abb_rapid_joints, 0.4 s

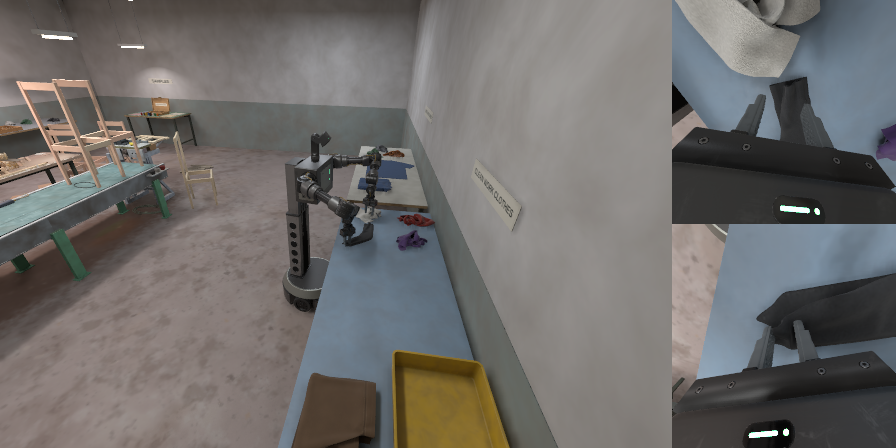R joints 84 30 -118 123 -66 -20 38, 378 -215 17, 0 0 -100, 62 78 0, 28. L joints 97 17 -112 110 -69 0 75, 463 122 115, 0 0 -100, 96 -29 0, 50. Torso joints 761. Base. Camera 811 -1887 1180, -26 82 -50, 95 31 2
T_ROB_R: MoveAbsJ [84.3,30.3,-118.0,122.6,-65.9,-20.1,37.6], vmax, fine, tool0;
T_ROB_R: g_MoveTo 28.3;
T_ROB_L: MoveAbsJ [97.5,16.7,-111.9,109.7,-68.8,0.4,75.0], vmax, fine, tool0;
T_ROB_L: g_MoveTo 49.9;
Set_torso [760.9];
Set_base [0.0,0.0,0.0];

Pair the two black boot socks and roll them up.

T_ROB_R: MoveAbsJ [84.0,29.5,-117.8,121.5,-65.8,-20.0,37.3], vmax, fine, tool0;
T_ROB_R: g_MoveTo 16.7;
T_ROB_L: MoveAbsJ [97.5,16.7,-111.9,109.6,-68.8,0.5,74.9], vmax, fine, tool0;
